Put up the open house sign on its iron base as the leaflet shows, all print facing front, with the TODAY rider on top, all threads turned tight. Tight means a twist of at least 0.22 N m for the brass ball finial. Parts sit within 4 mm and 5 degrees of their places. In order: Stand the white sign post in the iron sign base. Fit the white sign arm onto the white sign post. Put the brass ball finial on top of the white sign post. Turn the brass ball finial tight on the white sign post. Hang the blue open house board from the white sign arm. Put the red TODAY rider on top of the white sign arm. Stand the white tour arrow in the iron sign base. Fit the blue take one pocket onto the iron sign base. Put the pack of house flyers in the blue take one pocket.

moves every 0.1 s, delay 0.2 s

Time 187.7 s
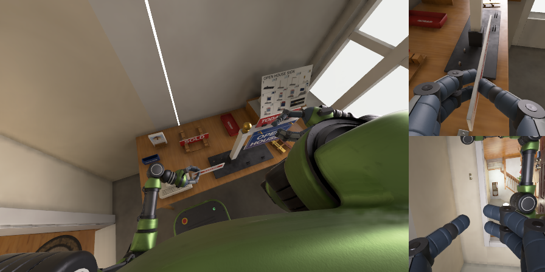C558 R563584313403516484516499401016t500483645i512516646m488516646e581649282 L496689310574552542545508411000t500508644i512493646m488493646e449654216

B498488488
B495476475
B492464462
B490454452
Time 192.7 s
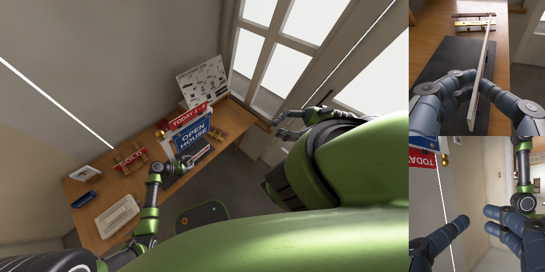C558 R563584313403516484516499401016t500483645i512516646m488516646e581649282 L484707337553550568576507435000t500508644i512493646m488493646e449655227

L500507498
L500506498
L499504499
hold
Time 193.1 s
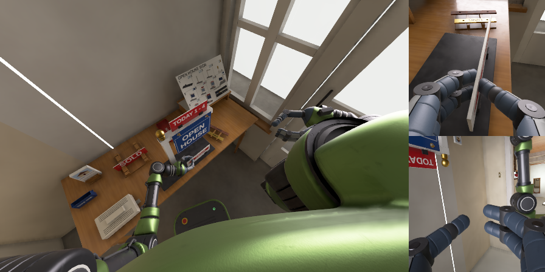C558 R563584313403516484516499401016t500483645i512516646m488516646e581649282 L484709337554550568576507435000t500508644i512493646m488493646e449655228

L500499499
hold
hold
hold
hold
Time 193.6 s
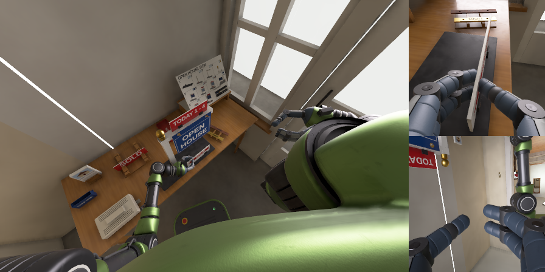C558 R563584313403516484516499401016t500483645i512516646m488516646e581649282 L484709337553550568576507435000t500508644i512493646m488493646e449655228

hold
Lt500483491i500518491m500517491
Lt500493497i500507497m500507497
Lt500501500i500499500m500499500
Lt500502500i500498500m500498500
Lt500503500i500497500m500497500
Lt500503500i500496500m500496500
Lt500507500i500492500m500494500
Lt500505501
